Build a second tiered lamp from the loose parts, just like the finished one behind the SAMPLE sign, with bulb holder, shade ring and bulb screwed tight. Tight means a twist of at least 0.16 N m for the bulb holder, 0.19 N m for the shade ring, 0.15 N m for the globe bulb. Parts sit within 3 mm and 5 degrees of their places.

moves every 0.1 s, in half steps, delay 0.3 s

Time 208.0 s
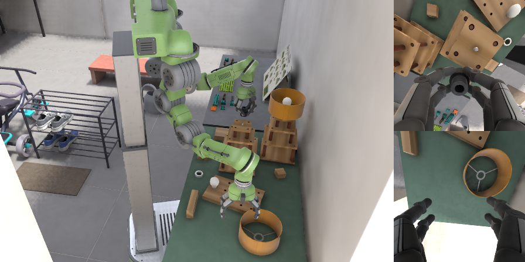C536 R541750464500600500600500496105t518440647i518560647m482560646r482440647e495704524 L561732607500600501408501461012t520513645i518486645m482486645r482515645e492696625

L495520489i502532482m502532482r502467482
L496516501i502532482m502532482r502467482
L497506503i502532482m502532482r502467482
Li502532482m502532481r502467481
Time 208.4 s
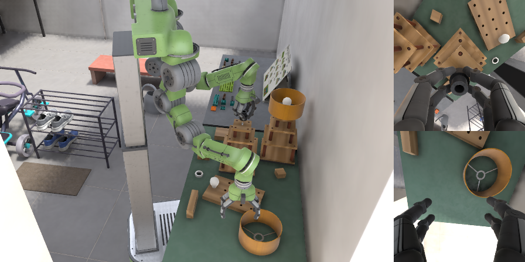C536 R541750464500600500600500496105t518440647i518560647m482560646r482440647e495704524 L559732596500600501415500447012t520513645i518486645m482486645r482515645e493697623

Li502532482m502532481r502467481
L498500501i502532482m502532481r502467481
L499504502i502532482m502532482r502467482
L497510503i502532482m502532482r502467482
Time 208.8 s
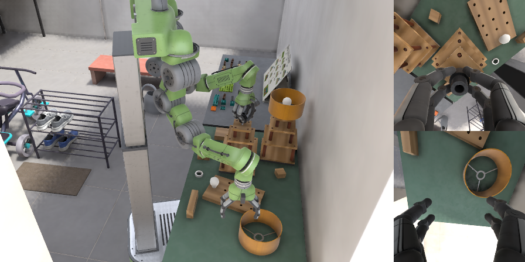C536 R541750464500600500600500496105t518440647i518560647m482560646r482440647e495704524 L559733596500600500415500447012t520513645i518486645m482486645r482515645e493698623

L497514503i502532482m502532481r502467481
L496516501i502532482m502532481r502467481
L496514501i502532482m502532481r502467481
L496512501i502532482m502532481r502467481
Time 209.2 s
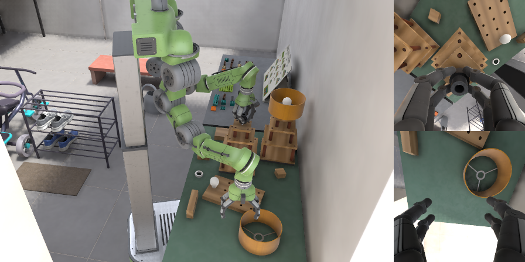C536 R541750464500600500600500496105t518440647i518560647m482560646r482440647e495704524 L559736596500600500415500447012t520513645i518486645m482486645r482515645e492700623

L499508502i502532482m502532482r502467481
Li502532482m502532482r502467481
Li502532482m502532482r502467481
Li502532482m502532482r502467481
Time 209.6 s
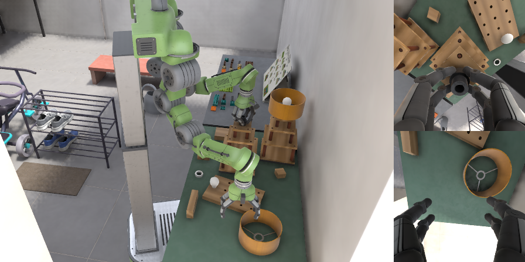C536 R541750464500600500600500496105t518440647i518560647m482560646r482440647e495704524 L559737596500600500415500447012t520513645i518486645m482486645r482515645e492702623

L496504501500506500500t497480490i502532482m502532482r502467481
L496504501500546500500i503532482m503532482r503467481
Re500502500 L496504501500588500500i503532482m503532482r503467481e493484504
L496504501498610501500t498480490i503532482m503532482r503467481
L498504501498616501500i503532482m503532482r503467481
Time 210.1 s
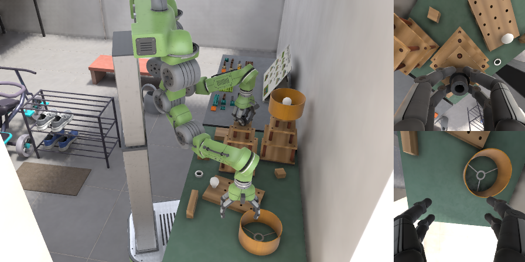C536 R541750464500600500600500496105t518440647i518560647m482560646r482440647e495704524 L559737596500600500413500451012t519513645i518486645m482486645r482515645e492701623

L496504501500618500500i503532482m503532482r503467481
L496504501500618500500i503532482m503532482r503467481
L496504501501618502500i503532482m503532482r503467481
L498504501501616502500i503532482m503532482r503467481
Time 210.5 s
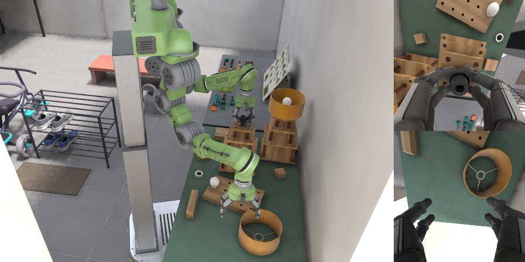C536 R541750464500600500600500496105t518440647i518560647m482560646r482440647e495704524 L559737596500600500403500525012t519513645i518486645m482486645r482515645e491697624

L496504501500616500500i503532482m503532482r503467481
L496504501500616500500i503532482m503532482r503467481e496494501
L496504501501618502500i503532482m503532482r503467481e500502500
L498504501501618502500i503532482m503532482r503467481e502504499
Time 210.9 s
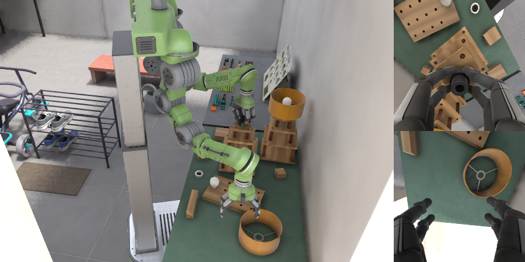C536 R541750464500600500600500496105t518440647i518560647m482560646r482440647e495704524 L559737596500600500453500588012t519514645i518486645m482486645r482515645e490693624

L499504502500616500500i503532482m503532482r503467481
L497504503500616500500i503532482m503532482r503467481e498500501
L497506503502616499500i503532482m503532482r503467481e500504500
L496504501502618499500i503532482m503532482r503467481e500504500
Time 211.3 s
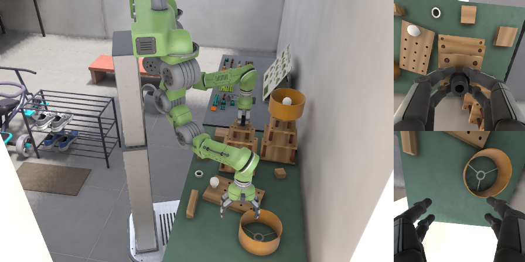C536 R541750464500600500600500496105t518440647i518560647m482560646r482440647e495704524 L559737596500600500534500594012t519513645i518486645m482486645r482515645e490693624

L496504501502618499500i503532482m503532482r503467481e500502500
Re499488502 L499504502500618500500i503532482m503532482r503467481e500506500
L499504502500616500500i503532482m503532482r503467481
L497506503502616499500i503532482m503532482r503467481e500502500
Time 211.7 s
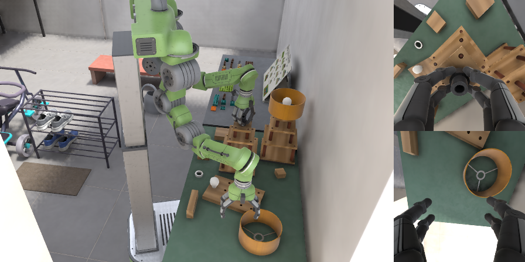C536 R541750464500600500600500496105t518440647i518560647m482560646r482440647e495704523 L559738596500600500592500539012t519514645i518486645m482486645r482515645e490693624

L496506501502616499500i503532482m503532482r503467481e500504500
L496504501500618500500i503532482m503532482r503467481e500504500
L499504502500618500500i503532482m503532482r503467481e498502501
L499506502500616500500i503532482m503532481r503467481e498504501
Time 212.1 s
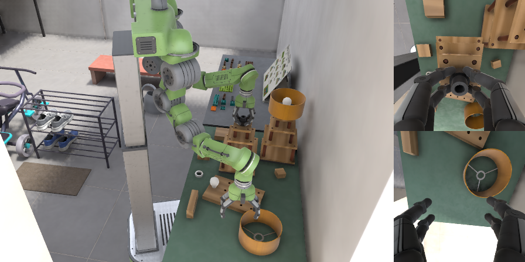C536 R541750464500600500600500496105t518440647i518560647m482560646r482440647e495703524 L559738596500600500591500459012t519513645i518486645m482486645r482515645e490693624

L496506501500616500500i503532482m503532482r503467481e498504501
L496504501500618500500i504532482m504532482r503467481e498504501
L497504503500618500500t497480490i504532482m504532482r504467481
L499504502500610500500i504532482m504532481r504467481e496496501
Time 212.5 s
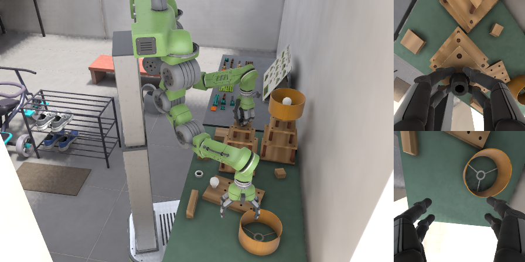C536 R541750464500600500600500496105t518440647i518560647m482560646r482440647e495703524 L559738596500600500532500405012t519513645i518486645m482486645r482515645e490693624

L496504501500570500500i504532482m504532481r504467481
L496504501500528500500i504532482m504532482r504467481
Li504532482m504532482r504467481
Li504532482m504532481r504467481
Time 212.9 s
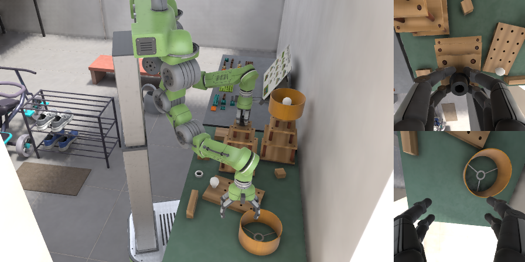C536 R541750464500600500600500496105t518440647i518560647m482560646r482440647e495703524 L559738596500600500456500410012t519514645i518486645m482485645r482515645e490692624

Lt499484493i503525488m503525487r503474487
L498502501t499495498i501509497m501509497r501491497
L498500501t500501500i500499500m500499500r500501500
L496498501t500501500i500499500m500499500r500501500
L496496501t500501500i500499500m500499500r500501500
Lt499502500i500499500m500499500r500501500
L498496501500494500500t499506500i500494500m500495500r500506500
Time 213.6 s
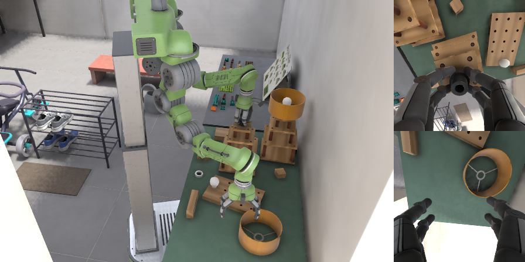C536 R541750464500600500600500496105t518440647i518560647m482560646r482440647e495703524 L559738596500600500451500413015t520515645i518484646m482483646r482517646e490692624

L498496501500458500500t499510500i500491500m500491500r500509500
L497496503499418498500t499510501i500490500m500491500r500510500
L497498503499396498500t500505501i500495501m500495501r500505501
L497500503500390500500t500501501i500499501m500499501r500501501
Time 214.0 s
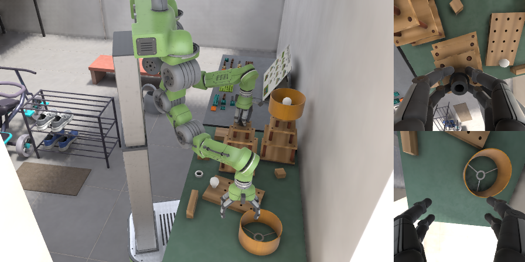C536 R541750464500600500600500496105t518440647i518560647m482560646r482440647e495703524 L559737596500600500455500411024t519520645i518480646m482480646r482520646e490692624

L498500501500390500500e506510498
L498498501500390500500i500501500m500501500r500499500
L496498501500392500500e502504499
L499498502499392498500e502502499
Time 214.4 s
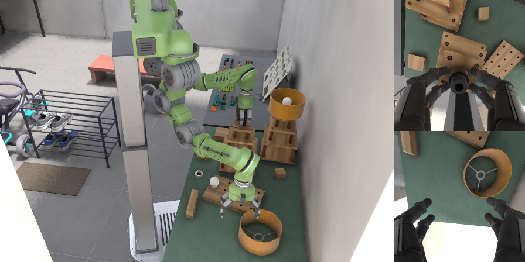C536 R541750464500600500600500496105t518440647i518560647m482560646r482440647e495703524 L559737596500600500527500404037t519527647i518473647m482473647r482527647e491696624

L499500502500392500500e500500500
L496500501500390500500e502498499
L498498501500390500500e502498499
L498498501500392500500e500500500
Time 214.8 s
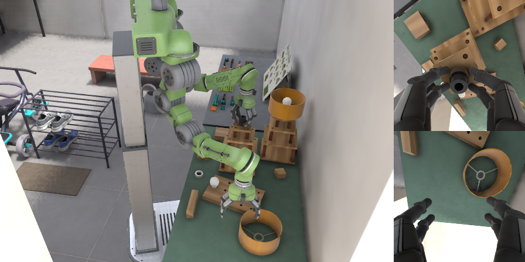C536 R541750464500600500600500496105t518440647i518560647m482560646r482440647e495703524 L559737596500600500587500451036t519526647i518474647m482474647r482526647e491697624

L499500502500392500500e500502500
L497500503500390500500e500500500
L496500501500390500500e500498500
L496498501499390498500e498498501
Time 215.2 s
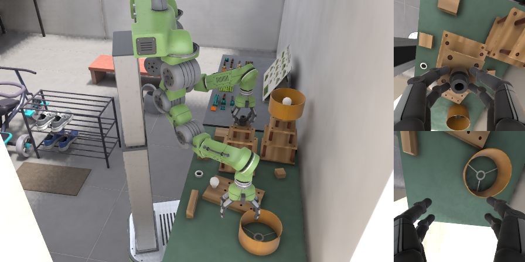C536 R541750464500600500600500496105t518440647i518560647m482560646r482440647e495703524 L559737596500600500593500536036t519526647i518474647m482474647r482526647e491697624

L498498501499392498500e500500500
L499498502500392500500e502500499
L499500502500390500500e502500499
L497500503500390500500e502500499
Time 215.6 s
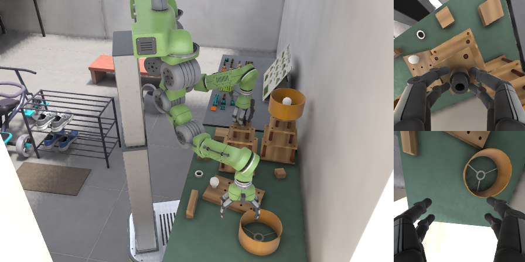C536 R541750464500600500600500496105t518440647i518560647m482560646r482440647e495703524 L559737596500600500550500587036t519526647i518474647m482474647r482526647e491697624

L496500501500390500500e498500501
L498498501499392498500e500500500
L498498501499392498500e500500500
L496498501498390501500e500500500
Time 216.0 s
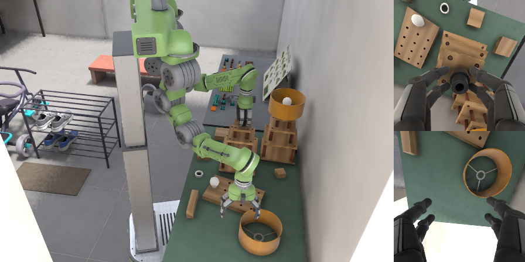C536 R541750464500600500600500496105t518440647i518560647m482560646r482440647e495703524 L559737596500600501474499596036t519526647i518474647m482474647r482526647e491697624

L497498503498390501500e500500500
L497500503500398500500e500500500
L497500503500434500500
hold
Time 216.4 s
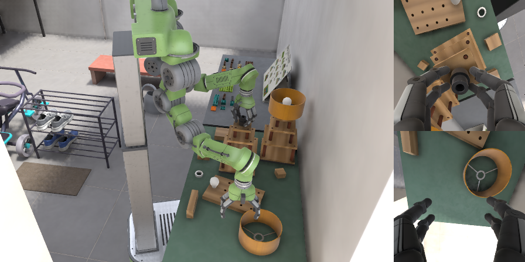C536 R541750464500600500600500496105t518440647i518560647m482560646r482440647e495703524 L559737596500600500413500550036t519526647i518474647m482474647r482526647e491696624

L498498501499496498500
hold
hold
L497500503t500497500i500503500m500503500r500497500
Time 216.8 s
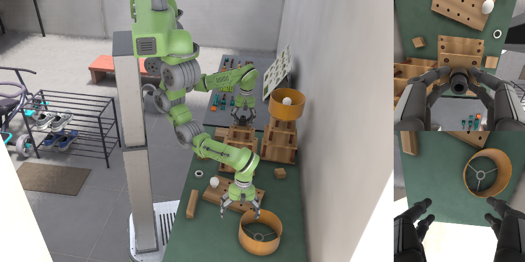C536 R541750464500600500600500496105t518440647i518560647m482560646r482440647e495703524 L559737596499600500401499513036t519526647i518474647m482474647r482526647e491697624

L497502503t500495500i500505500m500506500r500495500
Lt500495500i500505500r500495500
L498500501t500495500i500505500m500506500r500495500
Lt500495500i500505500m500506500r500495500
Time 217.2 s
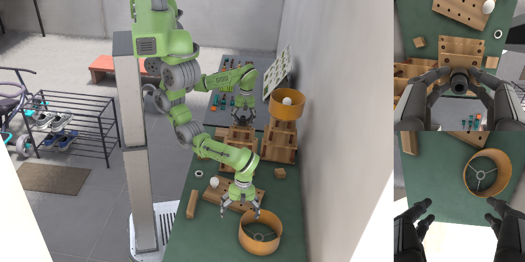C536 R541750464500600500600500496105t518440647i518560647m482560646r482440647e495703524 L559737596500600500401500513031t519524647i518476647m482476647r482524647e491697624

Lt500495500i500505500m500506500r500495500
Lt500495500i500505500m500501500r500494500
Lt500500499i500505500r500500499
Lt500495498i500508497m500510496r500491497
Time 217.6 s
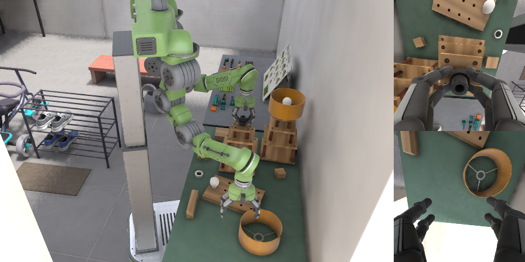C536 R541750464500600500600500496105t518440647i518560647m482560646r482440647e495703524 L559737596500600500401500513020t519518647i518482647m482482647r482519647e491697624

L497500503500508500500t500485493i500521490m500525489r500477490
Re500502500 L499502502500544500500t500481492i500525487m500529486r500471487e496486501
L498504501500582500500m500527487
L496504501500604500500t499483492i500525487m500527487r500472486
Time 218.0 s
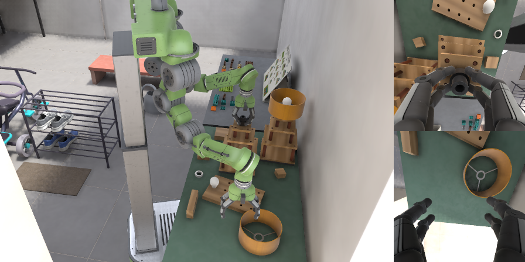C536 R541750464500600500600500496105t518440647i518560647m482560646r482440647e495703524 L559737596500600500401500515014t519515646i518485646m482484646r482518647e491697624

L495502504500608500500t499481491i500528485m500530485r500470484
L497502503500610500500t499478489i500531482m500533482r500467481e498498501
Re500494500 L499502502500610500500i500533481m500534480r500465480e500508500
L499502502500610500500
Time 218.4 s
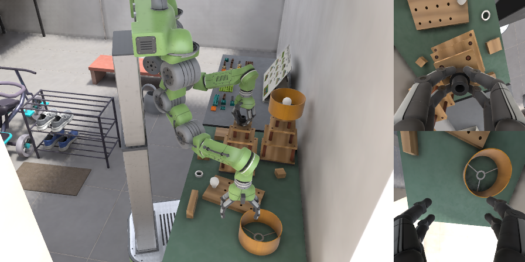C536 R541750464500600500600500496105t518440647i518560647m482560646r482440647e495703524 L559738596500600500431500573012t520514645i518486645m482486646r482516646e490693624

L497502503500610500500e498502501
L496502501500608500500
L496502501500610500500e500500500
L497502503500610500500e500500500
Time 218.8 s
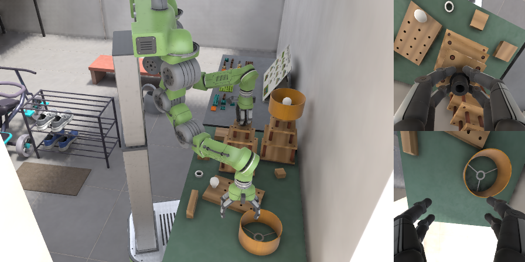C536 R541750464500600500600500496105t518440647i518560647m482560646r482440647e495703524 L559738596500600500503500600011t520513645i518486645m482486646r482515646e490693624

L499502502500610500500e500502500
L499502502500608500500e500502500
L498502501500608500500e500502500
L499502502500608500500e498502501
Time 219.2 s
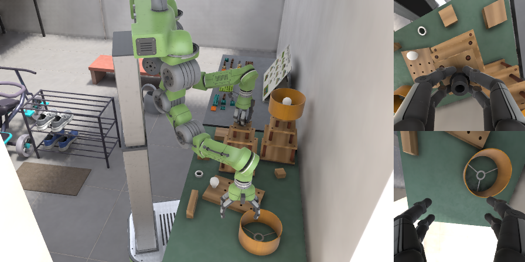C536 R541750464500600500600500496105t518440647i518560647m482560646r482440647e495703524 L559738596500600500573500568010t520513645i518486645m482486645r482515646e490693624

L499502502500610500500e498502501
L497502503500610500500e498502501
L496502501500610500500t497479489i501533481m501533481r501466480e498502501
L498502501500610500500e500502500
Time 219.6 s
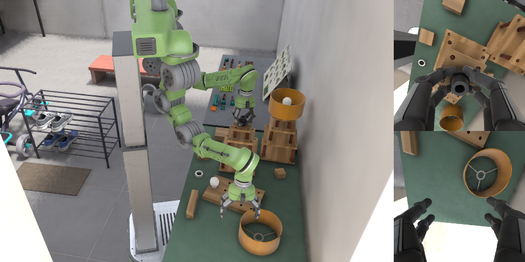C536 R541750464500600500600500496105t518440647i518560647m482560646r482440647e495703524 L559738596500600500600500497010t520513645i518486645m482486645r482515646e490693624

L498502501500608500500e500504500
L498502501500608500500i501533481m501534481r501466481
L498502501500608500500i501533481m501534481r501466481e500500500
L496502501500610500500i501533481m501534481r501466481
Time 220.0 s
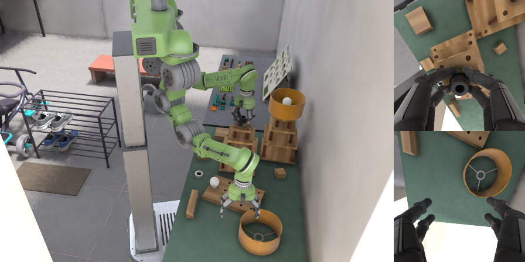C536 R541750464500600500600500496105t518440647i518560647m482560646r482440647e495703524 L559738596500600500562500421011t520513645i518486645m482486646r482515646e490693624

L496502501498610501500i501533481m501534481r501466481
L496502501501610502500i501533481m501534481r501466481
L499502502501602502500i501533481m501534481r501466481
L498502501500566500500i501533481m501534481r501466481
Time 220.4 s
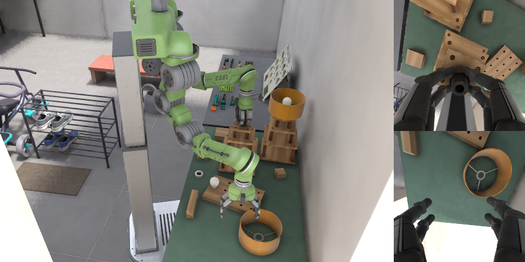C536 R541750464500600500600500496105t518440647i518560647m482560646r482440647e495703524 L559738596500600500498500400011t520513645i518486645m482486646r482515646e489692625

Li502533481m502534481r502466481
Li502533481m502534481r502466481
L497502503i502533481m502534481r502466481
Lt499483492i501526487m501526487r501473487
